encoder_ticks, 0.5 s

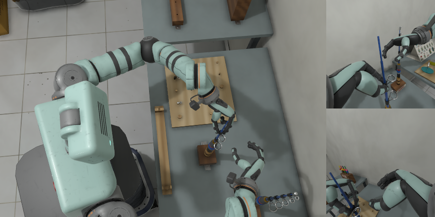R joints 82 97 -55 121 114 -30 80, 516 -174 410, 4 86 -50, 100 -5 -1, 38, tips 13 14 104, 18 64 105, 4 65 105. L joints 84 29 -35 102 96 -91 91, 489 -95 377, -27 -54 -80, -89 46 -2, 2, tips 13 -28 105, 13 -48 106, 6 -37 56. Torso joints 178. Base. Camera 225 -274 1305, 12 32 -94, 93 -37 0
2976,3151,1417,3428,3340,1702,2953,38,13,14,104,18,64,105,4,65,105,3008,2382,1655,3211,3142,1016,3081,2,13,-28,105,13,-48,106,6,-37,56,178,0,0,2048

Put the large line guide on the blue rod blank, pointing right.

2976,3150,1417,3428,3340,1703,2952,38,13,14,104,18,64,106,4,65,106,2964,2377,1643,3227,3102,1040,3062,0,13,-35,103,15,-42,103,6,-37,56,178,0,0,2048
